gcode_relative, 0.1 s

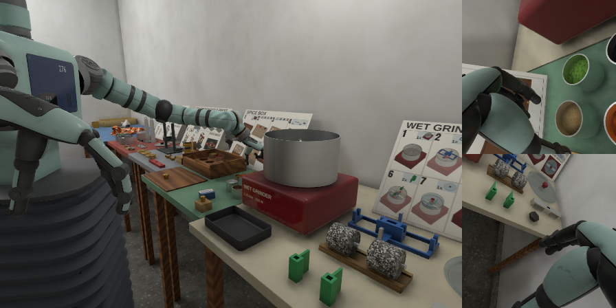R 310 -429 261, 0 0 -100, 100 0 0, 81, tips 13 -10 103, 18 89 104, 3 90 105. L 643 294 77, 5 20 -98, -97 26 1, 40, tips 13 -4 105, 12 -75 106, 5 -37 62. Base. Camera 445 -671 364, 10 97 -24, 99 -10 -2

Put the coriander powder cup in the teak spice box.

T2 G91 G1 X0.4 Y-1.6 Z-1.7 A0.0 B0.0 C0.0 S39.7
